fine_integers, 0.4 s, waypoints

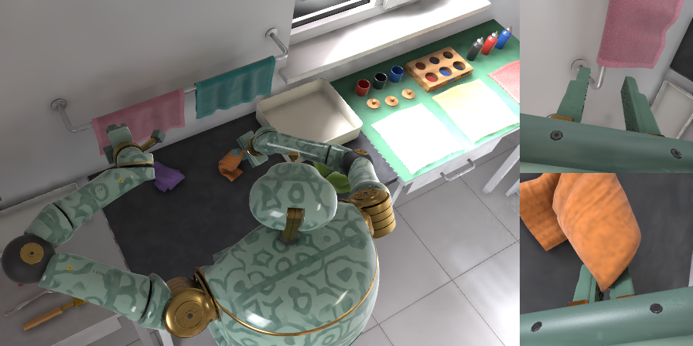R 597 -189 28, 47 21 -86, 85 14 50, 8. L 544 210 427, 88 -1 -47, -47 0 -88, 34. Base. Camera -289 329 1451, 46 -32 -83, -49 -87 6
59671,-18872,2770,17829,21834,6919,793,54448,20961,42746,-15552,15751,-9444,3423,0,0,0

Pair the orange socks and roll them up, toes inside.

60890,-18893,2405,17822,21797,6938,469,54440,20955,42749,-15550,15754,-9450,3423,-2,13,2
